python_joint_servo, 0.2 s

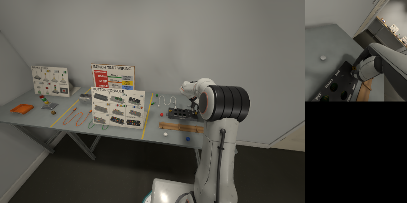R joints -2 30 94 -64 70 88, 681 -107 927, 0 -2 -100, 18 -98 2, 7, tips 20 45 177, 23 84 178, 10 64 98, -14 59 89, -31 57 80. Torso joints 504. Base. Head 8 41. Camera 25 168 1578, 75 11 -66, 14 -99 0
arm.servo_j([-0.042, 0.523, 1.634, -1.120, 1.215, 1.528])
arm.gripper.move(0.007)
arm.move_thumb(0.020, 0.045, 0.177)
arm.move_index(0.023, 0.084, 0.178)
arm.move_middle(0.010, 0.064, 0.098)
arm.move_ring(-0.014, 0.059, 0.089)
arm.move_little(-0.031, 0.057, 0.080)
torso.move(0.504)
base.move(0.000, 0.000, 0.000)
head.move(0.141, 0.715)

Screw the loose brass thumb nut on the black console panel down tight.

arm.servo_j([-0.042, 0.525, 1.630, -1.120, 1.216, 1.527])
arm.gripper.move(0.000)
arm.move_thumb(0.023, 0.044, 0.177)
arm.move_index(0.022, 0.087, 0.178)
arm.move_middle(0.010, 0.064, 0.097)
head.move(0.139, 0.715)
